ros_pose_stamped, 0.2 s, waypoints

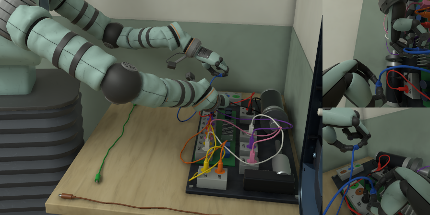R 571 -50 919, -14 73 -67, 98 18 0, 2, tips 14 29 91, 16 48 93, 6 37 53. L 617 18 998, 60 17 -78, -58 76 -28, 2, tips 15 -27 91, 15 -47 92, 6 -37 53. Base. Camera 271 -1317 1484, 10 91 -40, 99 -11 1
right_pose: {position: {x: 0.5710, y: -0.0497, z: 0.9190}, orientation: {x: -0.583, y: -0.702, z: -0.261, w: 0.314}}
right_gripper: {position: 0.0017}
right_thumb: {thumb_x: 0.0141, thumb_y: 0.0286, thumb_z: 0.0907}
right_index: {index_x: 0.0158, index_y: 0.0482, index_z: 0.0930}
right_middle: {middle_x: 0.0056, middle_y: 0.0375, middle_z: 0.0531}
left_pose: {position: {x: 0.6167, y: 0.0185, z: 0.9983}, orientation: {x: -0.343, y: 0.880, z: -0.031, w: 0.328}}
left_gripper: {position: 0.0025}
left_thumb: {thumb_x: 0.0151, thumb_y: -0.0271, thumb_z: 0.0910}
left_index: {index_x: 0.0153, index_y: -0.0471, index_z: 0.0925}
left_middle: {middle_x: 0.0056, middle_y: -0.0373, middle_z: 0.0530}
base: {forward: 0.0000, left: 0.0000, turn_left: 0.000}

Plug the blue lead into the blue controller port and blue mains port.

right_pose: {position: {x: 0.5710, y: -0.0497, z: 0.9130}, orientation: {x: -0.583, y: -0.704, z: -0.261, w: 0.311}}
right_gripper: {position: 0.0004}
right_thumb: {thumb_x: 0.0168, thumb_y: 0.0462, thumb_z: 0.0794}
right_index: {index_x: 0.0194, index_y: 0.0295, index_z: 0.0791}
right_middle: {middle_x: 0.0056, middle_y: 0.0369, middle_z: 0.0539}
left_pose: {position: {x: 0.6172, y: 0.0185, z: 0.9985}, orientation: {x: -0.345, y: 0.880, z: -0.030, w: 0.326}}
left_gripper: {position: 0.0000}
left_thumb: {thumb_x: 0.0170, thumb_y: -0.0459, thumb_z: 0.0794}
left_index: {index_x: 0.0199, index_y: -0.0291, index_z: 0.0786}
left_middle: {middle_x: 0.0056, middle_y: -0.0363, middle_z: 0.0542}
base: {forward: 0.0002, left: 0.0003, turn_left: 0.001}
